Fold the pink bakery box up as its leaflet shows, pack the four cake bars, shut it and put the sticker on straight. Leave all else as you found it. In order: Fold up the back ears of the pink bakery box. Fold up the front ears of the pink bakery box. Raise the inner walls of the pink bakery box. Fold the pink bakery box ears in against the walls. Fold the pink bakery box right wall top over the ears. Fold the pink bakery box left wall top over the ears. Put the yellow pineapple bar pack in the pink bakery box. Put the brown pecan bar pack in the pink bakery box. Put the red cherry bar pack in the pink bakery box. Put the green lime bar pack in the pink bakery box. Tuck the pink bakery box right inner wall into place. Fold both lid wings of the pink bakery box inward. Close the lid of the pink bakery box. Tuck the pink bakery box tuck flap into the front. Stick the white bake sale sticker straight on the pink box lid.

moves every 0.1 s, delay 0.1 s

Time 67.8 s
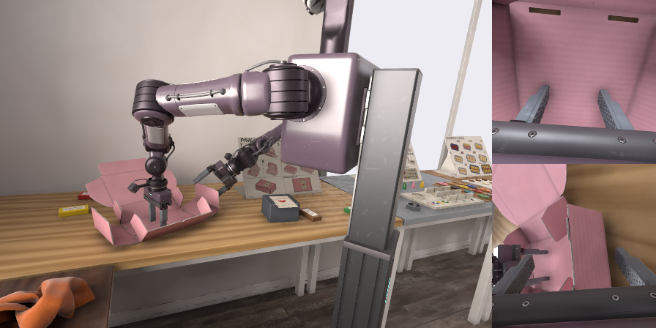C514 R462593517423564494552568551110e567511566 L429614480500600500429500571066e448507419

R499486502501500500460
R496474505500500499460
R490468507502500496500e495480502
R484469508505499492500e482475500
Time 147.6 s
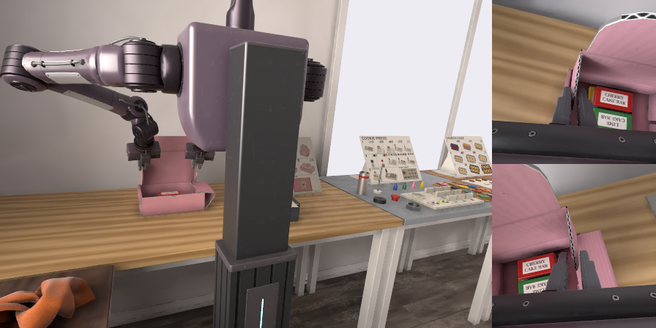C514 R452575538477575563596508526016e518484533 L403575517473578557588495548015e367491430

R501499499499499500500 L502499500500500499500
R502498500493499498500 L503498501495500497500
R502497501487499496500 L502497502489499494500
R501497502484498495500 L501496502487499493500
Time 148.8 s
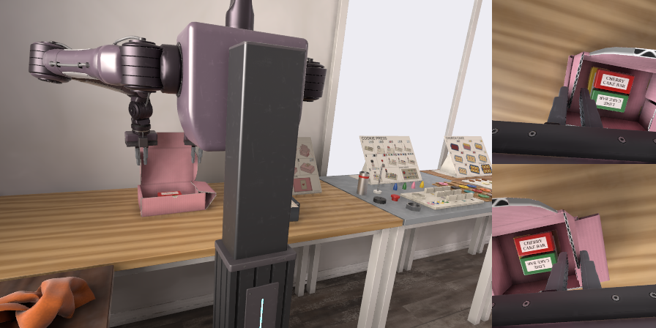C514 R451570544493599513594502535016e525477535 L400570523495599513589498545015e372483451

R503496506494488498500 L495496503495513498500e508483513
R504497504496488498500 L496497501496512499500e507487511
R504498504497488498500 L496497502496512499500e508488512
R504499505497487499500 L495498502497513499500e508488511
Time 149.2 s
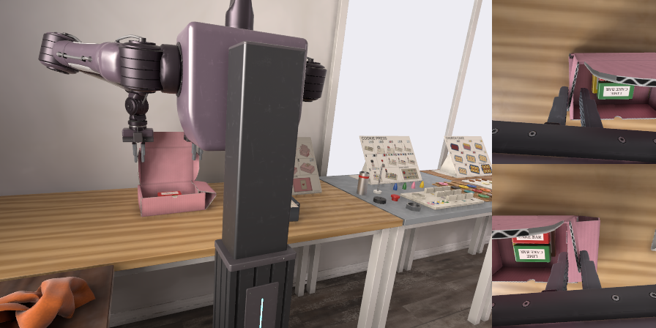C514 R451569547496600503585502552015e524475534 L398569524500600504596499527015e375476455

R504499506497486500500 L495499501498514499500e506492508
R504499505498486500500 L496499501498514499500
R504499504498486500500 L496499501498514499500
R504499503498485500500 L496499500499515499500
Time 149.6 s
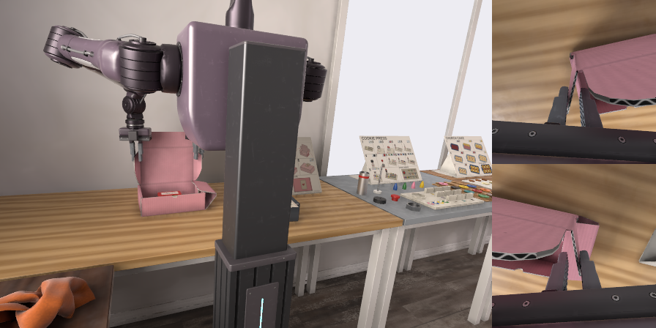C514 R453569549497600498572504569015e523474534 L395569525502600500600498506015e377474457

R504499504498485500500 L496499500499515499500
R504499505498486500500 L496499501499514499500
R504499505499486501500 L496499501499514498500
R504499504499485501500 L496499502499515498500
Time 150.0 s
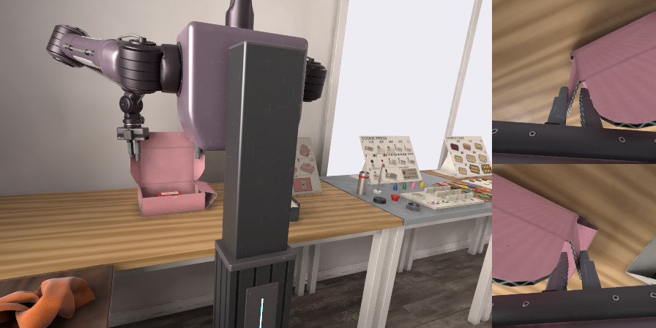C514 R453569552498600494554506584015e522472534 L393569526504600498598495483015e378473459

R506497503499487501540 L497499502500514499500
R510483498502498505540e522495505 L499499500500508500500
R517472491505509509540e548494509
R525482484508518514540e566507509 L502498499
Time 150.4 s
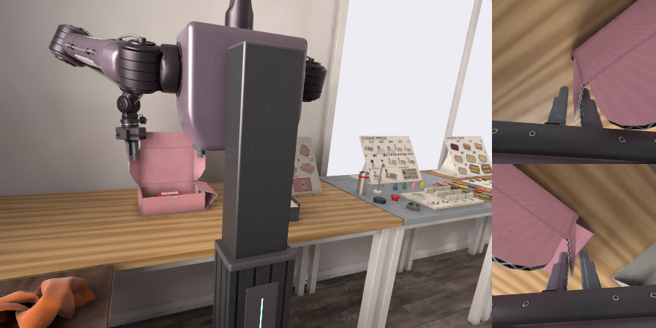C514 R456564552493600496545507589015e534470536 L391569527506600496594493467015e379472460

R529499480509523518540e574521505 L502498499500500500500
R523513482505524522540
R513522485499523525540
R503529489493521526540
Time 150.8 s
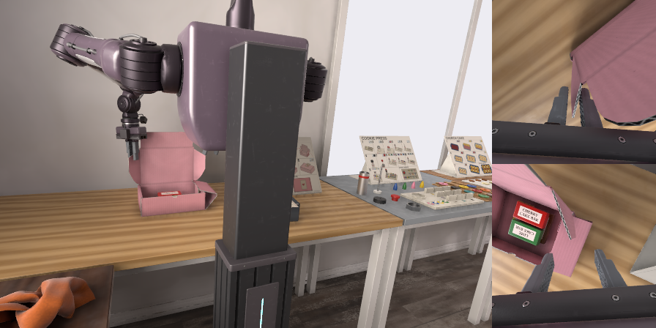C514 R467565545465593512569517570055e566482535 L391568527506600496594493467015e379472460

R496533492489519528540
R494535495488517529540
R495534496489516528500
R497528497491514524500
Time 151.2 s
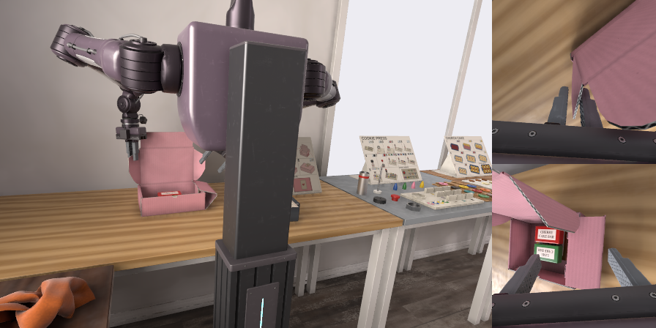C514 R465579542433573513571557542095e582500527 L391569527506600496594493467015e379472460

R498521498494510519500
R498512498497505511500
R499504498499502504500e497503501
hold
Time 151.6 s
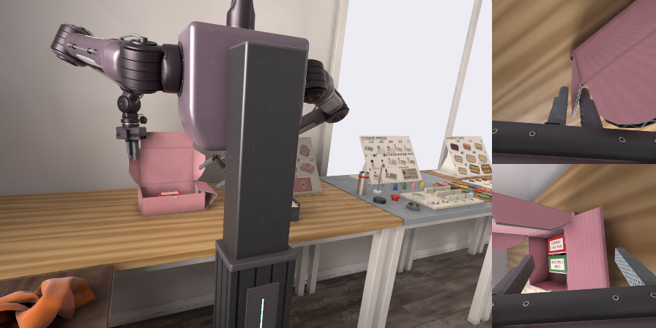C514 R464587542420558517560575527109e584506524 L391568527506600496594493467015e379472460

hold
hold
hold
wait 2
R499500499 L499499499
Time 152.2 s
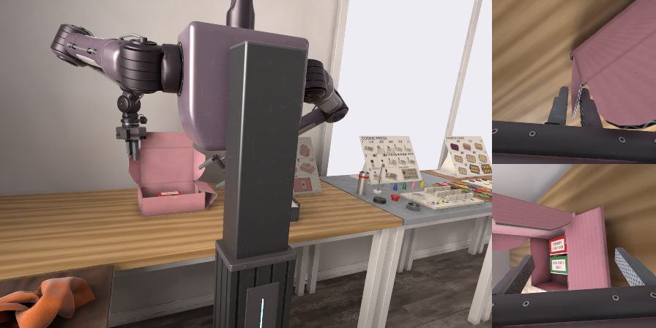C514 R464587542420558517560575527109e584506524 L391569527506600496594493467015e379472460

hold
hold
hold
R501514501500500499465 L501499499500500500485
R499527503
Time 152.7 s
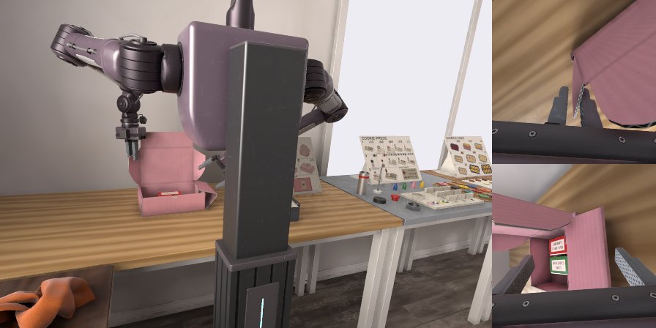C514 R464588542420558517560575527109e583507525 L391568527506600496594493467015e379472460

R492527499501500499500
R486521494
R487512493500501500500
R492502495500501500471
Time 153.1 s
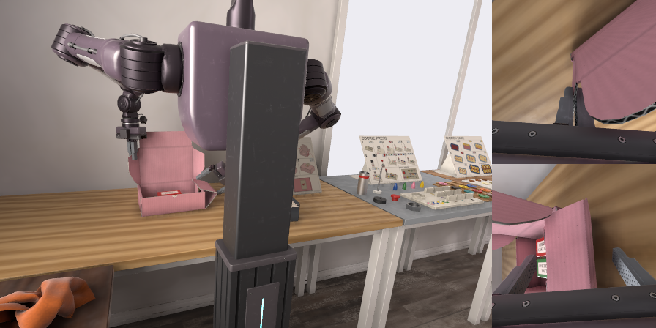C514 R460599541421559517561574528088e576514526 L391568527505600496594494467002e379472460

R495497497
R496495497500500500489
R495496497501500498500
R494498497502500496490
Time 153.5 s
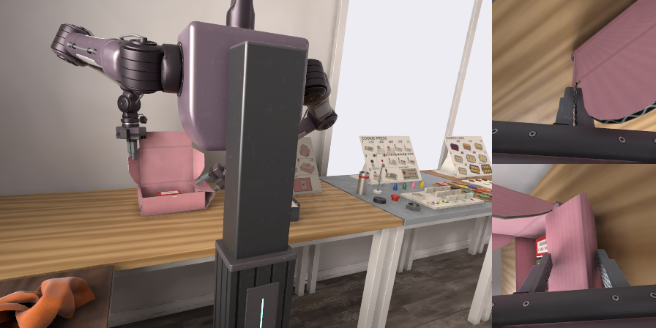C514 R457599540421559518562574527056e574514527 L391568527505600496594494467002e379472460

R494500497503500495500
R494501497503500493495
R495502497504500491500
R496503498504500491500
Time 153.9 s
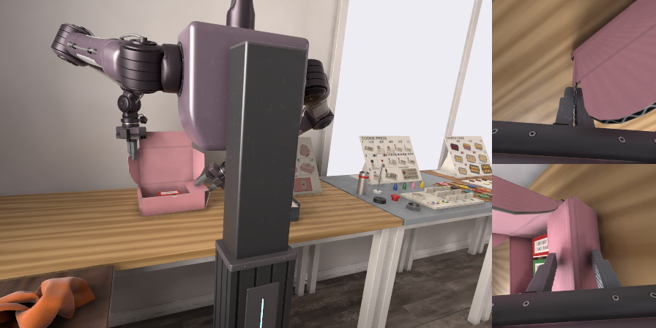C514 R455599539428566521569566530046e570513529 L391568527505600496594494467002e379472460

R498504498503499494500
R500505499501499498497
hold
R502504499500500499500
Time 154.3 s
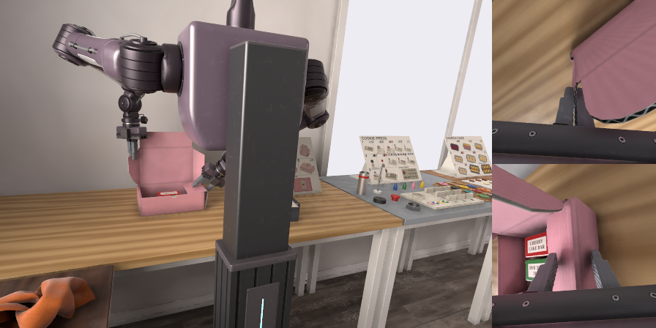C514 R454600539432569523572561533045e568513530 L391568527504600495594495467002e380472461

hold
hold
R499505499502500495496e489497505
R496506499504499490490
R497507499504499488500
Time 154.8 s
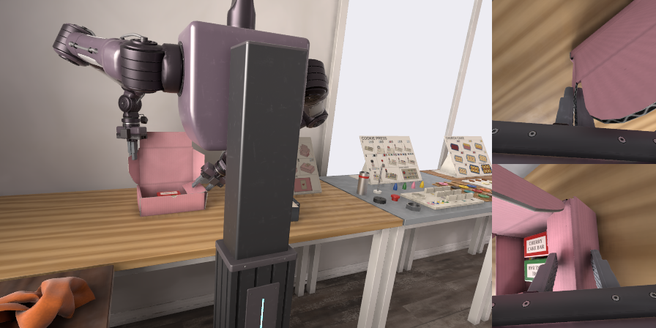C514 R453600538436573525576555535043e564512531 L391568527504600495594495467002e380472461

R499509500504500488500
R500512500505500488500
R500515500505500487500
R499518500505500486491
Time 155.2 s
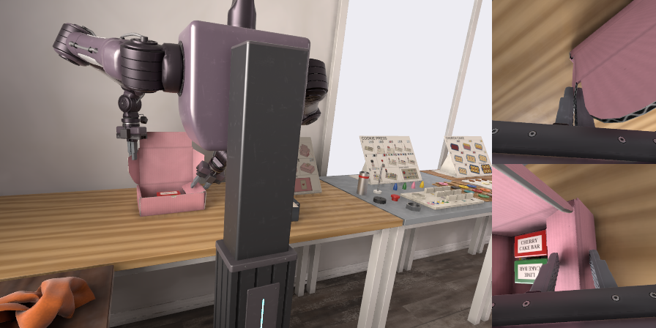C514 R453599538447579530583541538040e558511533 L391568527504600495594495467002e380472461

R499521501505500485500
R498524503505500484500
R498527504505500483504
R498530504505500483500
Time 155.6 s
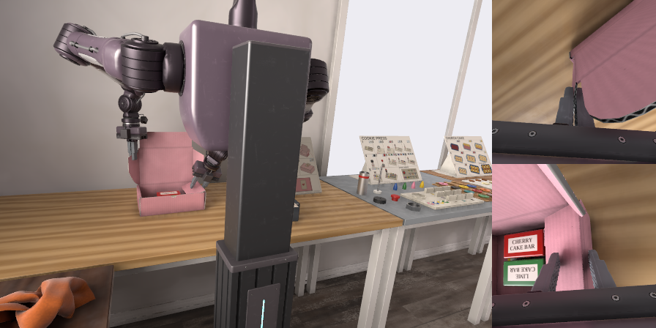C514 R452598538459584536588526540038e549511534 L391568526504600496594495468002e380472462

R498533504505500483500 L499501502500501498513
R497502502499500501506 L497503502500500500500
hold
L498503501500500499500
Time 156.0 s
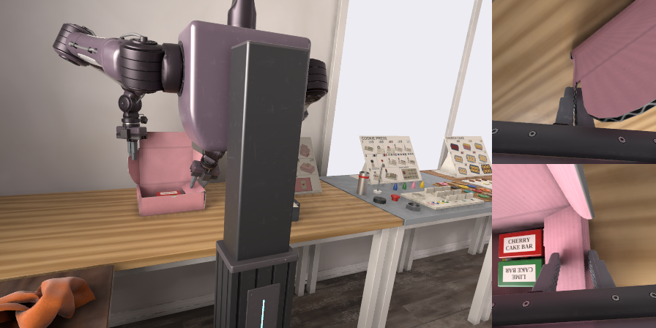C514 R452598540460584537588524540036e549511534 L390568527503600496595496468002e380472461

hold
hold
hold
L501498498
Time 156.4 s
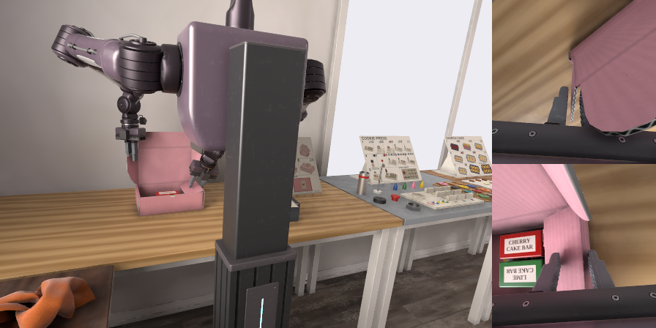C514 R451598540460584537588524541037e548511534 L390569527504600496594495468015e379472461

R502504497499500499509 L500499499500500500485
hold
hold
hold
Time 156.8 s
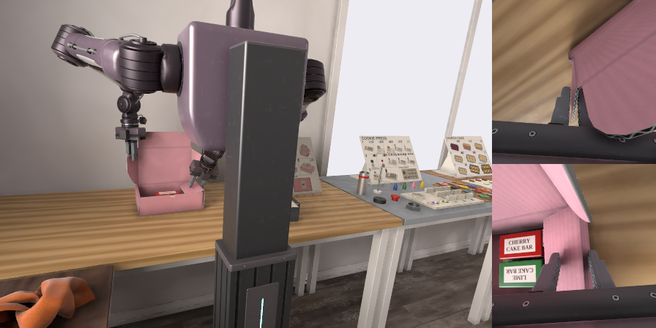C514 R451598540460584537588524540037e548511534 L390569527504600496594495468003e379472461

hold
R502504496499500498500
R501503496499500497500
R500503495499500496500
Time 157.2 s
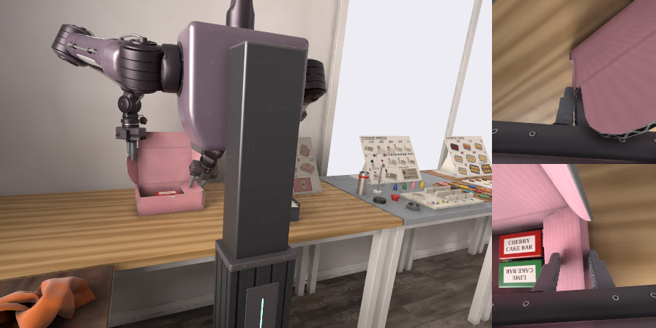C514 R451598539462585537589523540037e547511534 L390569527503600496594496467002e379472461

R498503495501500495500
R498506496503500492500
R498508496504500489500
R499509497502499491500
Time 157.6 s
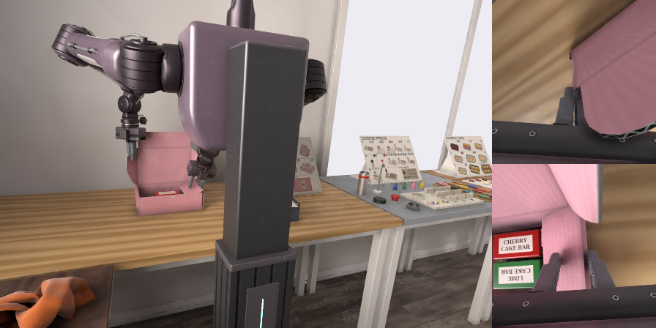C514 R451597539471586541591512540037e540512534 L390569527502600496595496468002e379472461

R499510497500499495500
hold
R500510497499500498510
hold
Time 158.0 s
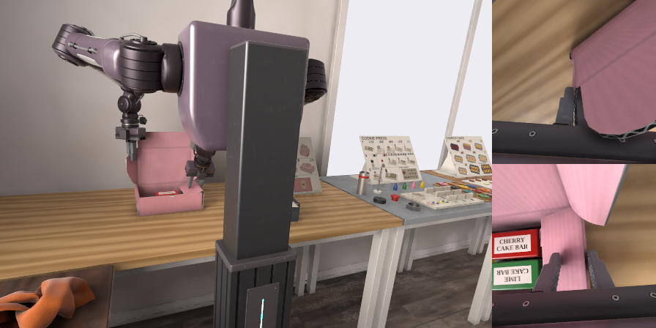C514 R450597539473587542591509540037e538513533 L390569527502600496595496468002e379472461

hold
R501507498500499498496
R504500500500500499512
R505499500498500502500
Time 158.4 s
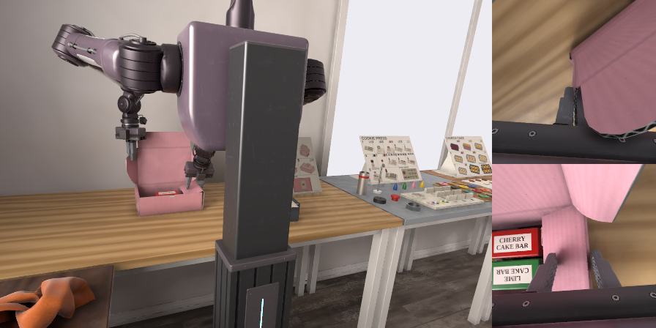C514 R450598538473587542591509540047e538513533 L390569527503600495595496468002e380472461

R504499499497500506500
R503499498496500508500
R502499498496500509515
R501499499496500510500
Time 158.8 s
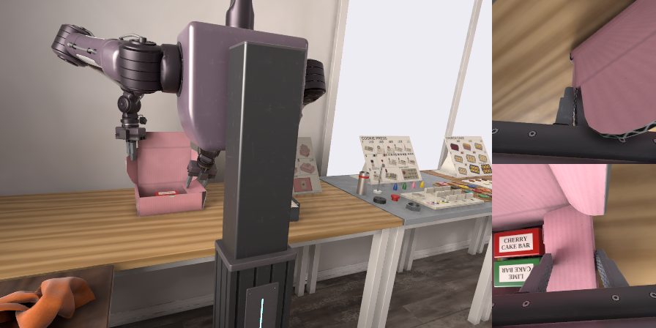C514 R451598538465586537590519540060e544512534 L390569527503600496595496468002e379472461

R502500499496500510500
R502500499495500510500
R502500499495500511500
R502500499496500511500
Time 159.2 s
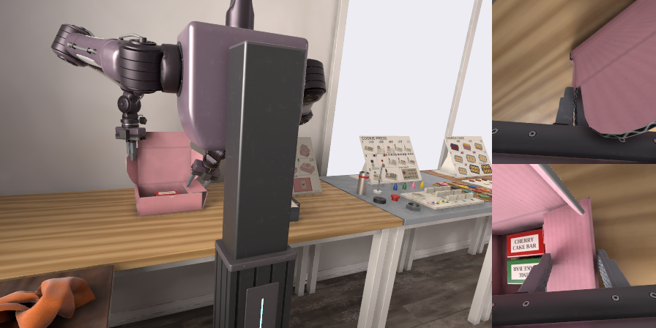C514 R451598538451581531585538537060e556512533 L390569527503600496595496468002e379472461

R502500500496500510500
R502500500496500510500e513499497
R502500500496500510500
R503501500495500511500
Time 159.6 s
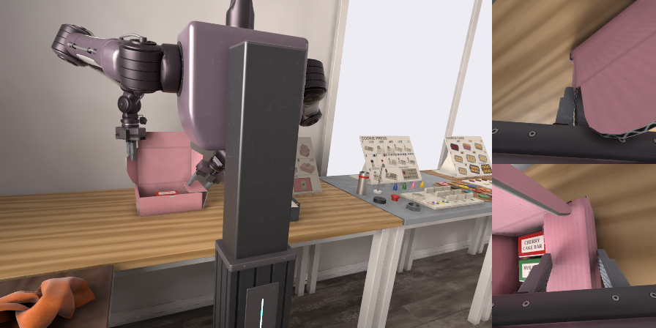C514 R452598538439575526578552534060e563512532 L390569527503600496595496468002e379472461

R504503501495500513500
R504502500497500509500
R502501500499500504500
R500499500
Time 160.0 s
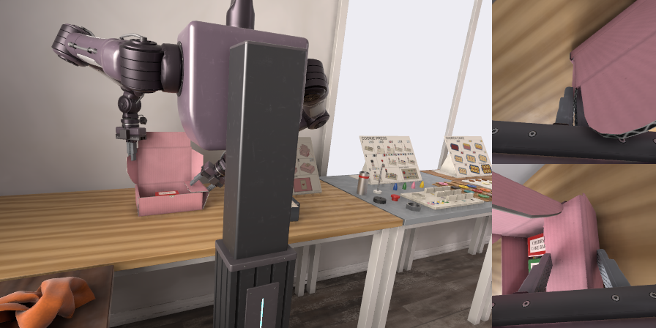C514 R453599539430568522571564531060e569514529 L390569527503600496595496468002e379472461

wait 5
R501499499
hold
hold
R499498499498500504500 L501500500
R498496498497500507500 L500500502
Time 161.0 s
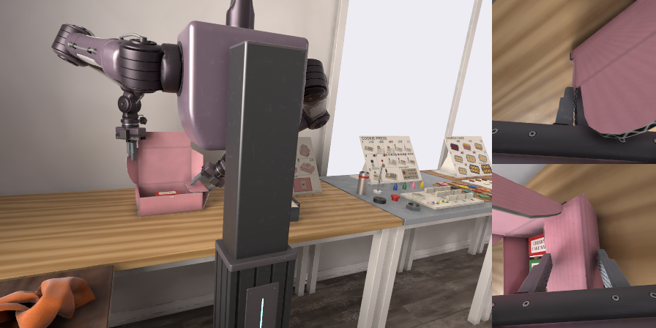C514 R453599539429567522570564531060e569514529 L390569527503600496595496468002e380472461

R496496498497500506500
R494496498498500504500
R494496497
R494497496
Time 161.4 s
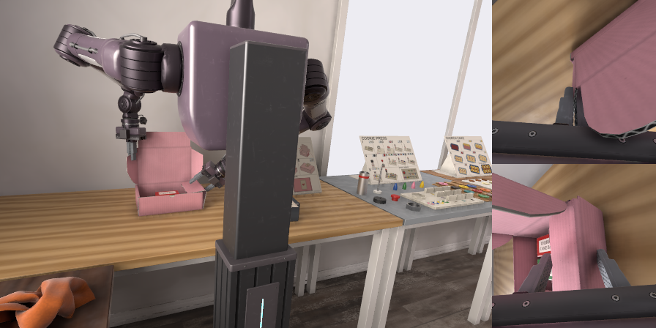C514 R451597538424562519565570528060e570515528 L389569528503600495595496468002e380472462

R493498496
R493498497
R495497497
hold
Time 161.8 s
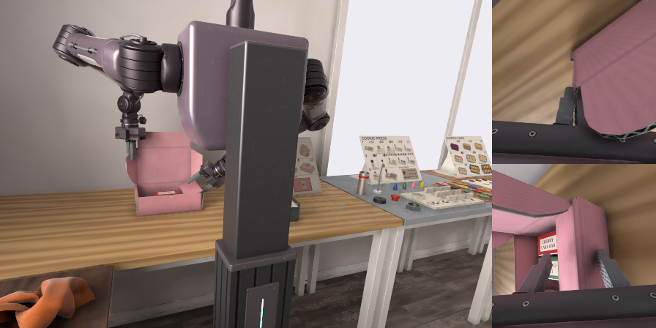C514 R450598537425563519566570528061e569516528 L389569528502600496595497468002e380472461

hold
hold
R500497499501501501483
R502498499501502500500
R502500498502501498500
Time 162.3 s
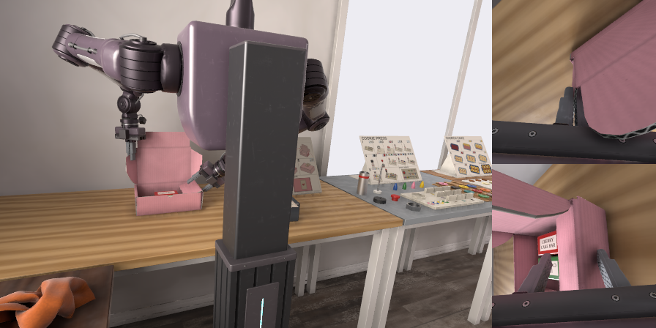C514 R450597537425563521567569527060e569516528 L389569528502600496595497468002e380472461

R501502499502500497500
hold
R498498500501500499500
R497500499503500494500
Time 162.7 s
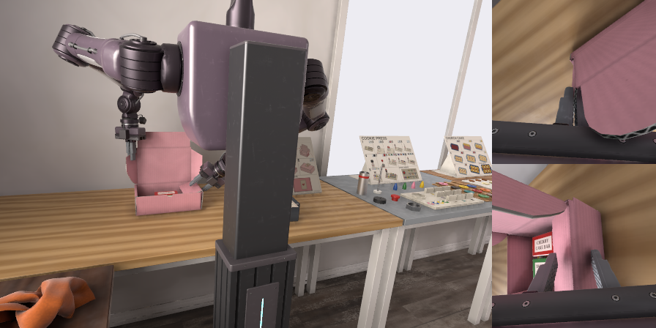C514 R451598537428566522570566528045e568515529 L389569528502600496595497468002e380472461

R496502498505500488500
R495503498507500485500
R495503498507500484500
R496505498507499484500
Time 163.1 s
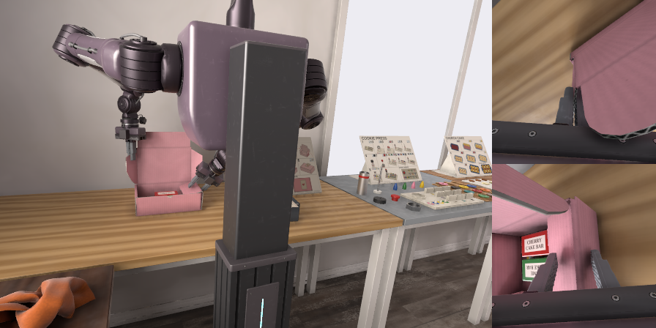C514 R450600537443577528581549533045e559514532 L389569528502600496595497468002e380472461

R496506499507499484500e463500505
R497507499506500485500
R498506499506500486500
R498504498504500492500
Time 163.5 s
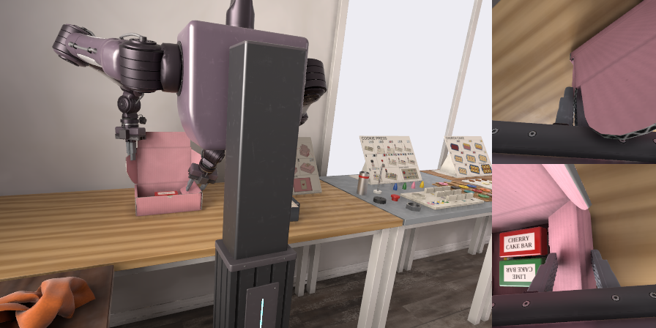C514 R449602537462585536590524537045e544515533 L389569528502600496595497468002e380472461

hold
R500501499
hold
R500501498500500500490
